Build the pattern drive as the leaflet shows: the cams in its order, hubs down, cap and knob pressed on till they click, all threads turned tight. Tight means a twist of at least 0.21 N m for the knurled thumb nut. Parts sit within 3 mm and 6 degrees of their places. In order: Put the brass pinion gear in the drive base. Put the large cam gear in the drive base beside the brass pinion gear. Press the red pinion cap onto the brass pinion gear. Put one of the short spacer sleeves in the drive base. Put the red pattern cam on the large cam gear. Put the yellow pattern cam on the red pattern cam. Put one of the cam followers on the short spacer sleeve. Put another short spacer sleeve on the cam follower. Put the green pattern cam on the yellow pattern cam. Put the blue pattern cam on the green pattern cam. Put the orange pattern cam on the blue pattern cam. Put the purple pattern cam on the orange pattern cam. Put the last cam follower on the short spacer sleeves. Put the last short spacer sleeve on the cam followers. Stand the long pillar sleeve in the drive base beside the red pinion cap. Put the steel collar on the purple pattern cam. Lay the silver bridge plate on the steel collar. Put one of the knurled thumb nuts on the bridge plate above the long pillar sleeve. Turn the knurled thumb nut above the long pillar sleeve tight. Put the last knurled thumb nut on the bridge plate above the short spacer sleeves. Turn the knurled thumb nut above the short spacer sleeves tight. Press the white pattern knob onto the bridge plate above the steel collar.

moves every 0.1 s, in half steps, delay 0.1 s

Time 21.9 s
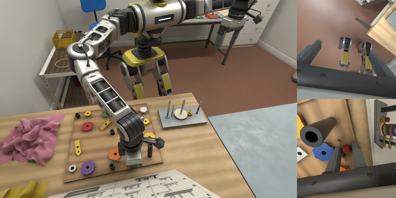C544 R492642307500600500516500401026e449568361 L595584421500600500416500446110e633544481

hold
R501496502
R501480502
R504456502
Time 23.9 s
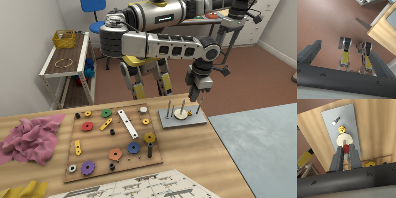C544 R553616361499600500516500401015e481554359 L595584421500600500416500446110e633544481

R513582511
R504556502
R499528498
hold
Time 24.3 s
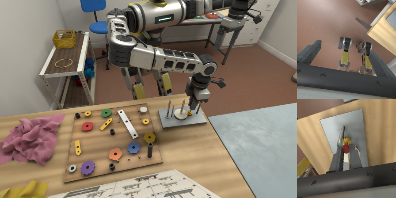C544 R554629362500600500516500401015e483560359 L595584421500600500416500446110e633543481

hold
hold
R500502500
R500506500
R500512500
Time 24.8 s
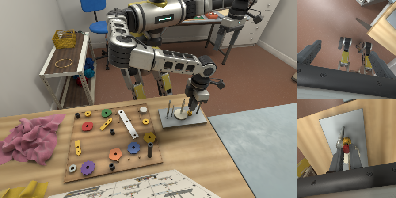C544 R554630362500600500516500401015e483560359 L595584421500600500416500446110e633543481

R500514500
hold
hold
hold
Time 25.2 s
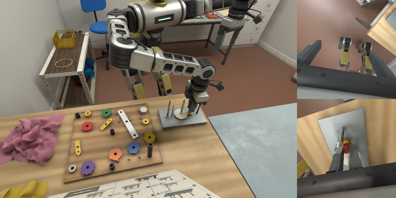C544 R554631362500600500516500401015e483561359 L595584421500600500416500446110e633543481

R500506500
R500512500
R500514500
R500514500
R500516500
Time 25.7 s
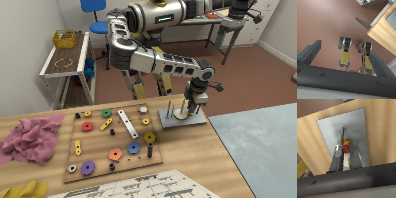C544 R554633362500600500516500401015e484562359 L595584421500600500416500446110e633543481

R500518500
R500518500
R500516500
R500506500
R500496500
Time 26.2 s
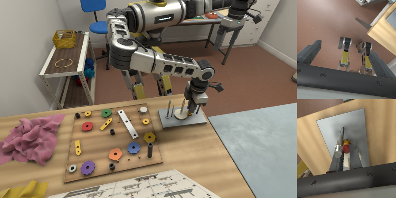C544 R554633362500600500516500401015e484562359 L595584421500600500416500446110e633543481

R500494500
hold
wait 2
R500496500
R500498500500500500513
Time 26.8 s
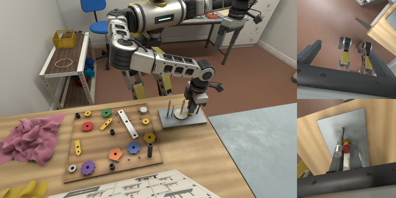C544 R554633362500600500516500401015e484562359 L595584421500600500416500445110e633543481

R500500500
hold
hold
R500498500
R500476500
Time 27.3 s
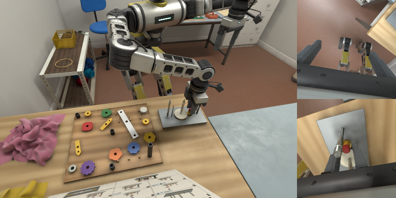C544 R554633362500600500516500401028e484562359 L595584421500600500416500446110e633543481

R498450501
R490418497e483450500
R474396491e470446499
R436408482e433460496
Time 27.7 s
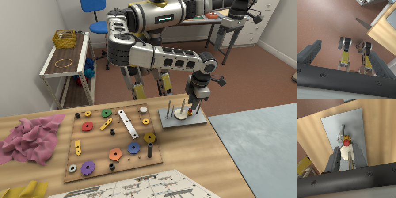C544 R553619362500600499516499401028e480553359 L595584421500600500416500445110e633544481

R397440470e397474497
R376474461e377492504
R369500461e376510512
R369518461e374516523
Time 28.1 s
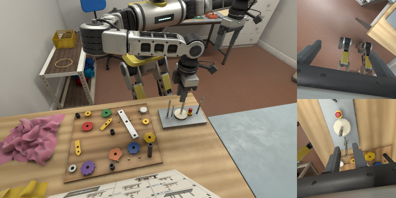C544 R530608355501600499516499401028e455551360 L595584421500600500416500446110e633544481

R369528461
R372536461
R373542463
R376546463
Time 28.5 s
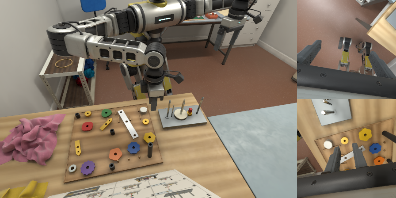C544 R506613348501600500516500401028e435555366 L595584421500600500416500446110e633544481

R378548464
R383554463
R394556468
R425550477
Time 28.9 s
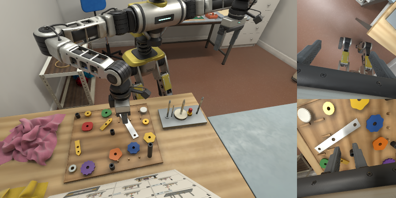C544 R476626339500600500516500401028e415562380 L595584421500600500416500446110e633544481

R456542487
R482524496
R496508498
hold
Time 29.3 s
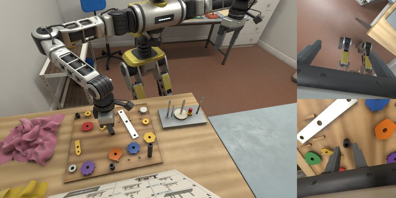C544 R467633336500600500516500401028e414563382 L595584421500600500416500446110e633544481

hold
R500510500
R500522500
R500526500
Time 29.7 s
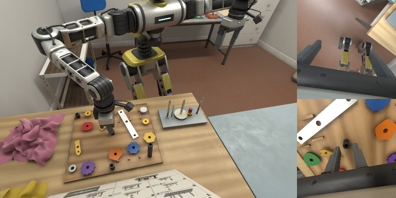C544 R467635336500600500516500401028e414563382 L595584421500600500416500446110e633544481

R500524500
R500514500
R500504500500500500472
hold
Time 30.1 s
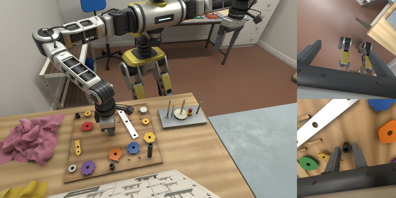C544 R467639336500600500516500401019e415564381 L595584421500600500416500446110e633544481

hold
hold
R503498500
R510484503
R523466508
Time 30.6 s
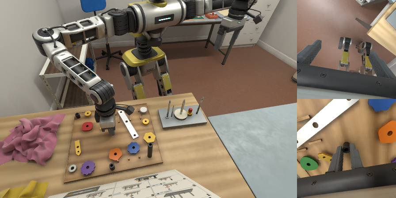C544 R468637337500600500516500401017e415564381 L595584421500600500416500446110e633544481

R550450518
R576440527e529482472 Le501500502
R592438533
R600438537
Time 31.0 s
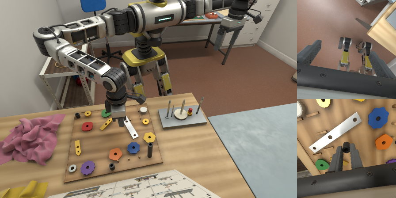C544 R480627341500600499516499401017e418562378 L595584421500600500416500446110e633544481

R604440539
R606442538
R606444538e580466458
R606448538e587462463
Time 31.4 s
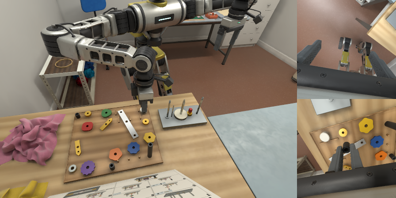C544 R506612350500600500517500401017e436555366 L595584421500600500416500446110e633544481

R604454539
R596464535
R568490523
R536512513
